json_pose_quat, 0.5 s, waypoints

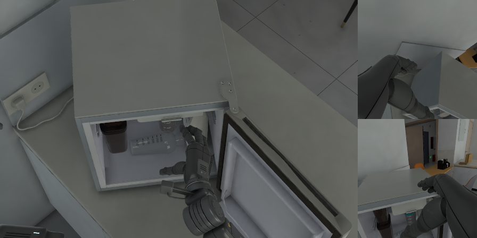R 328 -315 575, 56 54 -63, 83 -42 38, 96, tips 15 -12 123, 21 106 124, 4 106 125, -13 107 122, -28 104 102. L 373 128 657, 47 -75 -46, -76 -61 21, 96, tips 15 12 123, 21 -106 124, 4 -106 125, -13 -107 122, -28 -104 102. Camera -353 -363 1852, 52 3 -86, 4 -100 -1
{"right": {"position": [0.328, -0.315, 0.575], "rotation": [0.056, -0.726, -0.538, -0.425], "gripper": 0.096, "thumb": [0.015, -0.012, 0.123], "index": [0.021, 0.106, 0.124], "middle": [0.004, 0.106, 0.125], "ring": [-0.013, 0.107, 0.122], "little": [-0.028, 0.104, 0.102]}, "left": {"position": [0.373, 0.128, 0.657], "rotation": [0.302, 0.793, -0.321, 0.421], "gripper": 0.096, "thumb": [0.015, 0.012, 0.123], "index": [0.021, -0.106, 0.124], "middle": [0.004, -0.106, 0.125], "ring": [-0.013, -0.107, 0.122], "little": [-0.028, -0.104, 0.102]}}

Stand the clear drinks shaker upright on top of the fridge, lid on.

{"right": {"position": [0.378, -0.298, 0.461], "rotation": [0.026, -0.697, -0.618, -0.362]}, "left": {"rotation": [0.303, 0.793, -0.320, 0.421]}}
